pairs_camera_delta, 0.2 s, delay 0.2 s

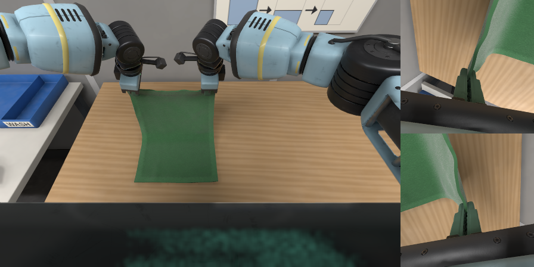R 25 -143 636, -1 35 94, -1 -94 35, 3. L -217 -142 637, -19 34 92, 0 94 -35, 3. Base. Head 0 52. Camera 1433, 0 -62 -79

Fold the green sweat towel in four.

R: position x=-1 y=-3 z=+46 rotation rx=+0.3 ry=+0.1 rz=+0.1 grip=-2 | L: position x=+0 y=-3 z=+46 rotation rx=+0.2 ry=+0.0 rz=-0.1 grip=-1 | base forward=+0 left=+0 turn_left=+0.0
